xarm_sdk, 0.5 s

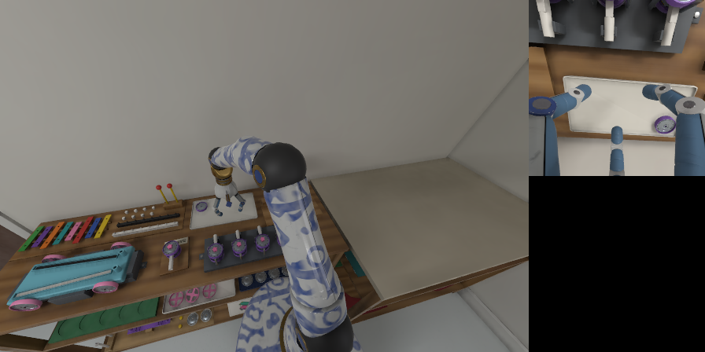R 520 171 889, -2 0 -100, 44 90 -1, 76, tips 0 -46 147, 40 23 146, -40 23 147. Base. Camera 22 133 1486, 73 -17 -66, -22 -98 0
arm.set_servo_cartesian([520.4, 171.5, 889.1, -179.6, -1.3, 154.0])
arm.set_gripper_position(457)
arm.move_thumb(0.0, -46.4, 146.9)
arm.move_index(39.8, 23.4, 146.5)
arm.move_middle(-39.9, 23.2, 146.8)
base.move(0.0, 0.0, 0.0)

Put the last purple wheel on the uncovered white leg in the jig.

arm.set_servo_cartesian([593.6, 261.5, 871.0, -180.6, -0.7, 173.8])
arm.set_gripper_position(458)
arm.move_thumb(0.0, -46.9, 146.9)
arm.move_index(40.0, 23.3, 146.5)
arm.move_middle(-40.2, 23.3, 146.8)
base.move(0.1, 0.1, 0.0)
